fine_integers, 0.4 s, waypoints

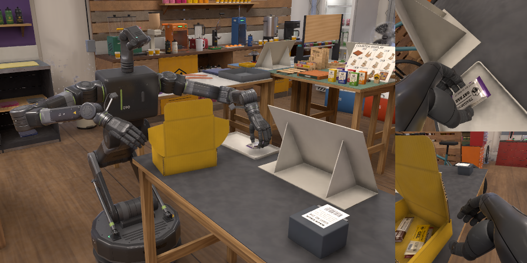R 525 -154 148, 12 65 -75, 98 6 21, 44, tips 15 18 124, 21 76 125, 4 77 126, -13 76 122, -28 79 109. L 616 380 44, -1 0 -100, -100 8 1, 37, tips 16 -19 124, 21 -72 125, 4 -72 125, -13 -71 121, -28 -68 109. Base. Camera 1794 -678 643, -80 50 -32, 53 84 -2
52537,-15381,14822,-17308,-19947,-8610,4387,1466,1752,12404,2067,7606,12521,363,7671,12555,-1260,7636,12188,-2761,7855,10930,61583,37987,4391,21283,-23026,-99,3737,1586,-1943,12423,2095,-7171,12522,380,-7190,12519,-1258,-7132,12142,-2750,-6830,10920,0,0,0

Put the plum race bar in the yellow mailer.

52514,-15403,14824,-17305,-19953,-8629,4396,1473,1795,12405,2092,7567,12518,365,7676,12551,-1258,7591,12185,-2767,7819,10930,61535,37894,7235,21267,-23029,-100,2286,1588,-3354,12135,2080,-6280,12330,388,-6853,12446,-1250,-7000,12108,-2752,-6839,10919,3,9,1
